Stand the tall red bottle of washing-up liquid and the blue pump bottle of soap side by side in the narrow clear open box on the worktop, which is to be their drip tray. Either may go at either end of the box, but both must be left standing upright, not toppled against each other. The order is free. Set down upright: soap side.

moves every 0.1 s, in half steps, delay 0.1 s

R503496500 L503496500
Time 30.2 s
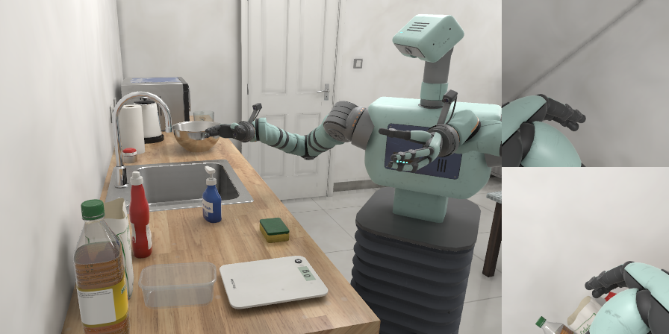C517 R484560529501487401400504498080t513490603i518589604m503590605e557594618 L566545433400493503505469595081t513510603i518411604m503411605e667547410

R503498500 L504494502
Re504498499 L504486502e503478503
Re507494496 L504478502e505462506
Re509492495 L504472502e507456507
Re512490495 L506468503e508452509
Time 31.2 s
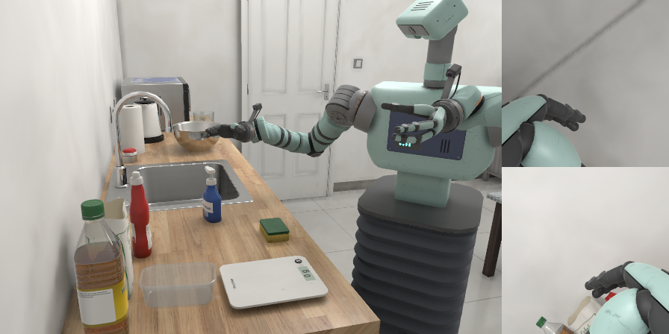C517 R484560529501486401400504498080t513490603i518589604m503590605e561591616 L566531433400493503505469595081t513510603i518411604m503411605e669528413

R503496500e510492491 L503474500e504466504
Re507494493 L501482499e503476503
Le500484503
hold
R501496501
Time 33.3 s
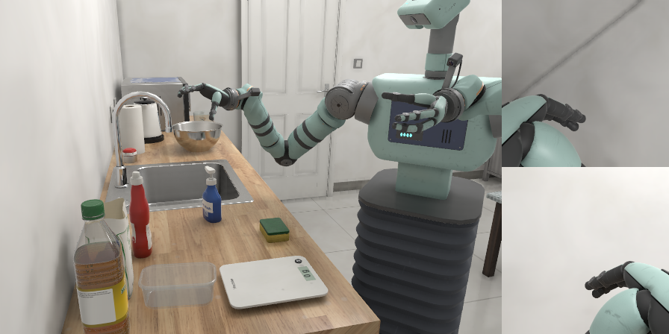C517 R464536520454537419427432511080t513490603i518589604m503590605e531592590 L566527433400493503505469595081t513510603i518411604m503411605e670520415

R495450510424530469500e470524384
R494480529425540462500e479520376
R492504553436554459500e485512373
R501524567440560455500e492500369
R515542564437562452500e500492365
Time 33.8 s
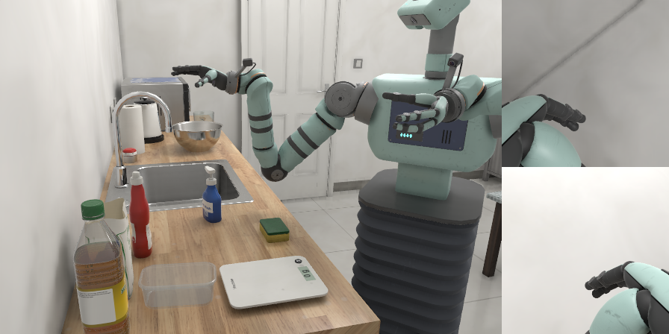C517 R459523529425508434434475571080t513490603i518589604m503590605e522596559 L566527433400493503505469595081t513510603i518411604m503411605e670520415

R531560555436564447500e508482363
R549566542440562446500e515472365
R568566527447560448500e522464372
R576576518471554438500
R547584514511526431500e534480424
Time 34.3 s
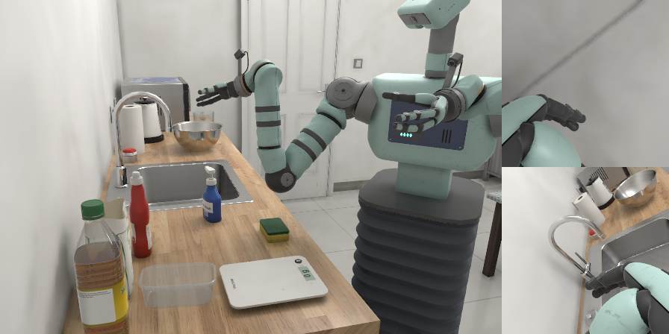C517 R468540545406524478490544589080t513490603i518589604m503590605e525591523 L566527433400493503505469595081t513510603i518411604m503411605e670520415

R511578512536494435500e528504472
R492568515538480444500e520512495
R492558518534480451500e518512500
R496550517529480458500e516512499
R502540511524482464500e514512501
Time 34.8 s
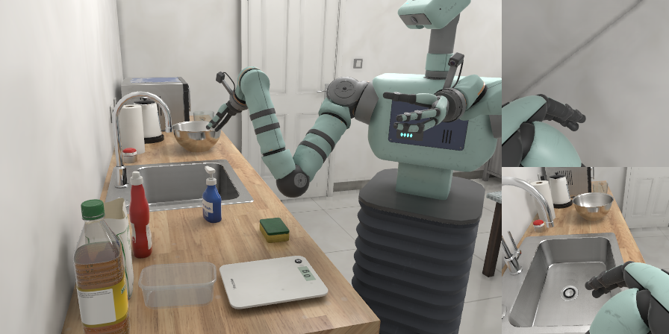C517 R473562549434575494511518598080t513490603i518589604m503590605e532591513 L566527433400493503505469595081t513510603i518411604m503411605e670520415

R505530509518486473500e511510501
R504520507512490481500e507506499
R504510507508494488500e504502499
hold
R501498501
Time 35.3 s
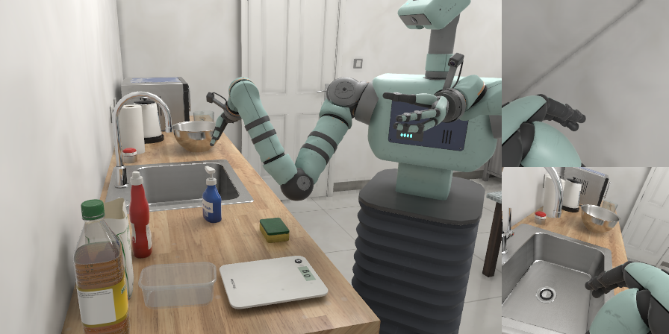C517 R474571552454589500501500600080t513490603i518589604m503590605e534593514 L566527433400493503505469595081t513510603i518411604m503411605e670520415

hold
hold
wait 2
R503496503
R506494503
R504494502
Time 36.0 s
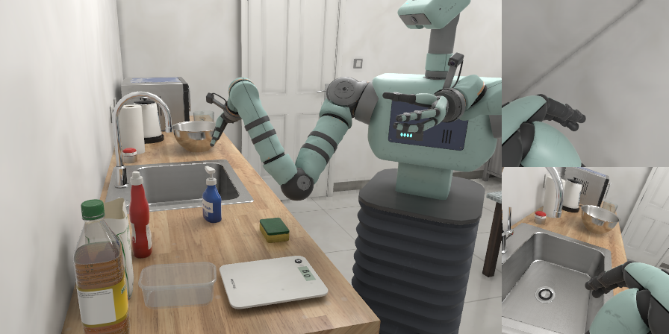C517 R474571552454589500500500600080t513490603i518589604m503590605e534593514 L566527433400493503505469595081t513510603i518411604m503411605e670520415

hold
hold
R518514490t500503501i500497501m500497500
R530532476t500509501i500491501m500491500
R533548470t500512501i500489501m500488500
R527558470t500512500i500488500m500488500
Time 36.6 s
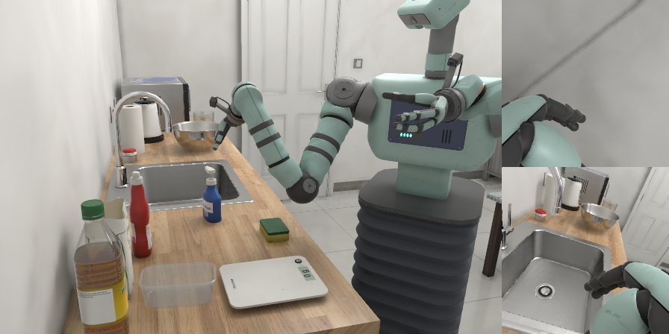C517 R477575549454589500500500600080t513493604i518585605m503586605e540595512 L566527433400493503505469595081t513510603i518411604m503411605e670520415

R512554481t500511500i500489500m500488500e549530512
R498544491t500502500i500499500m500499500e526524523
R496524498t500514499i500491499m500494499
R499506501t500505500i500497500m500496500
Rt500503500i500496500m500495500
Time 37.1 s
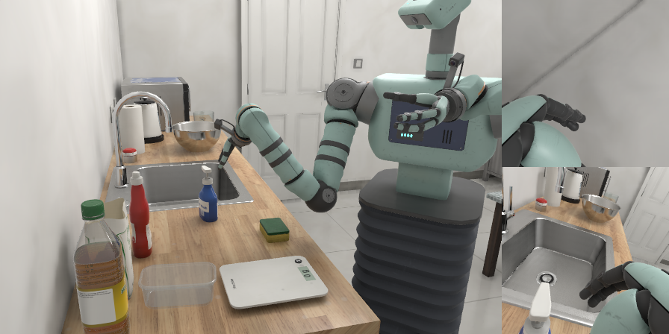C517 R480588544454589500501500600052t513507605i518572606m503573605e551602516 L566527433400493503505469595081t513510603i518411604m503411605e670520415

Rt500508499i500494500m500497500
R500494503t500499500i500499500m500499500
R484494506500502500500i500501500
R468496510501504499500
R457500515500504500500
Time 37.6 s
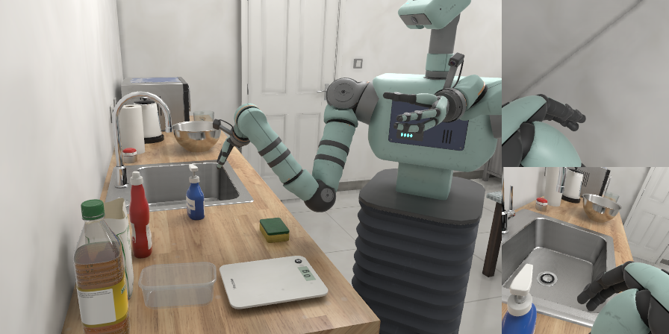C517 R478587545455589500501500600042t513513604i518566605m504568605e550602515 L566527433400493503505469595081t513510603i518411604m503411605e670520415

R450510516500504500500
R456528511500504500500e479504522
R469542504
R479542503
R484534503
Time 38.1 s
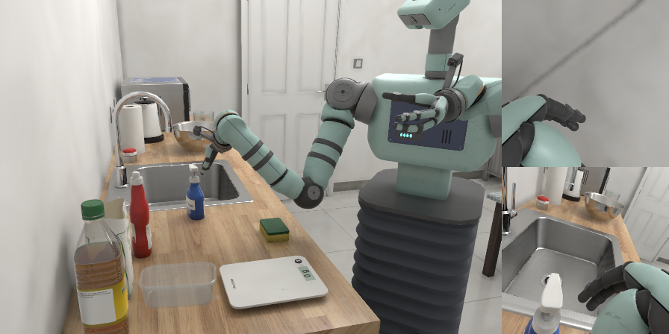C517 R466594547455589503505500600044t513511605i518568605m504568605e543602520 L566527433400493503505469595081t513510603i518411604m503411605e670520415

R489526502
R491520502
R496508501
hold
hold
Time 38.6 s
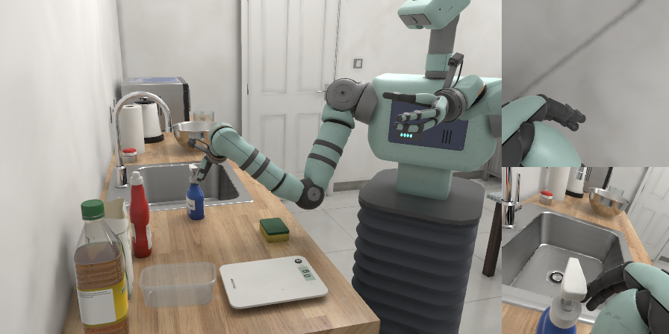C517 R462601548455589502505500600044t513511605i518568605m504568605e544603522 L566527433400493503505469595081t513510603i518411604m503411605e670520415

hold
R514474501
R525450501
R530436500e491484481
R525432501e484482482
R508458506500502500500
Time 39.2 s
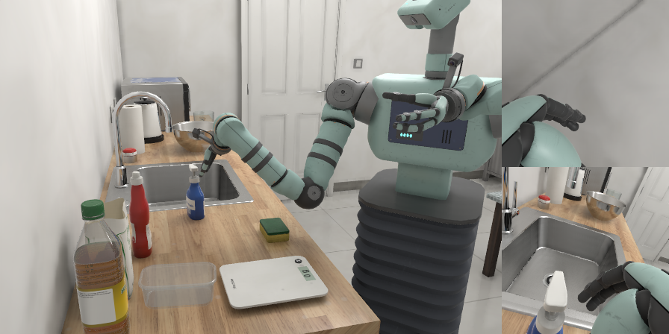C517 R466592547455589502504500600044t513511605i518568605m504568605e543601519 L566527433400493503505469595081t513510603i518411604m503411605e670520415

R491490508500502500500
hold
R498498504
hold
hold
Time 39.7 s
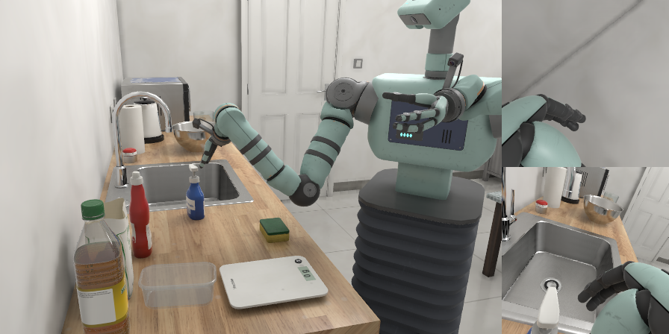C517 R466588549455589502505500600044t513511605i518568605m504568605e540599518 L566527433400493503505469595081t513510603i518411604m503411605e670520415

R491516502
R480538502499502501500
R474546502
R476544503
R481536503
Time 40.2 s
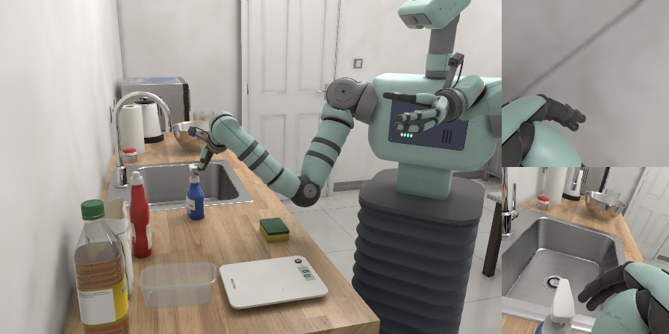C517 R462595549455589503506500600044t513511605i518568605m504568605e541601520 L566527433400493503505469595081t513510603i518411604m503411605e670520415

R489524502
R496510501
hold
hold
R504498502t500503500i500497500m500497500
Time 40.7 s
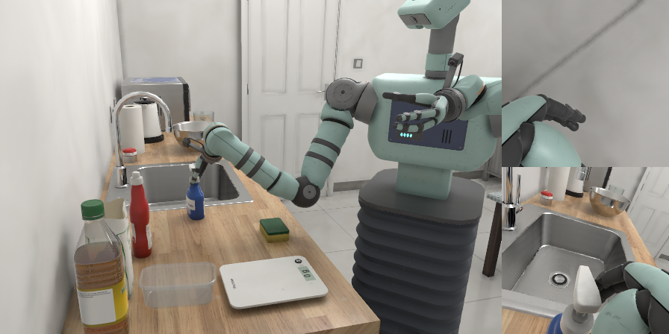C517 R459601549454589502506500600044t513511605i518568605m504568605e541602523 L566527433400493503505469595081t513510603i518411604m503411605e670520415

Rt500505500i500495500m500495500
Rt500505500i500495500
Rt500505500i500495500m500495500
Rt500504500i500494500m500495500
Rt500504500i500494500m500495500
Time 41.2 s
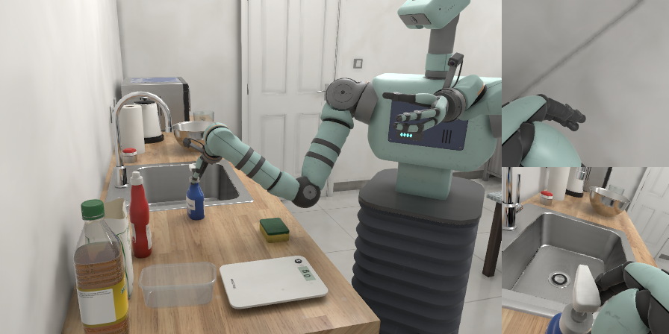C517 R459602549454589502506500600032t513517605i518561605m504562605e541602523 L566527433400493503505469595081t513510603i518411604m503411605e670520415

Rt500504500i500494500m500495500
Rt500504500i500499500m500495500
Rt500499500m500495500
Rt500505499i500495499m500499500
Rt501512497i500490497m500498498
